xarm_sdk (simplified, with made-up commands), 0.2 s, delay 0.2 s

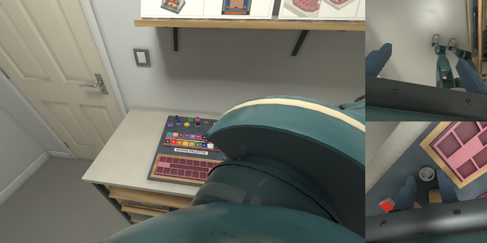R 94 -420 54, 0 0 -100, 100 1 0, 36. L 347 350 357, 0 0 -100, 0 -100 0, 110. Base. Head -52 41. Camera 81 -65 589, 47 -59 -66, -78 -62 0
right.set_servo_cartesian([94.0, -420.4, 53.5, 179.8, -0.2, 90.4])
right.set_gripper_position(275)
left.set_servo_cartesian([347.0, 350.4, 356.6, 180.0, -0.2, 0.1])
left.set_gripper_position(850)
base.move(0.0, 0.0, 0.0)
head.move(-51.7, 41.3)

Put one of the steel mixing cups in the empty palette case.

right.set_servo_cartesian([95.4, -422.2, 32.6, 179.8, -0.3, 89.8])
right.set_gripper_position(15)
left.set_servo_cartesian([347.2, 349.9, 356.6, 180.0, -0.1, 0.1])
base.move(-0.1, -0.1, 0.0)
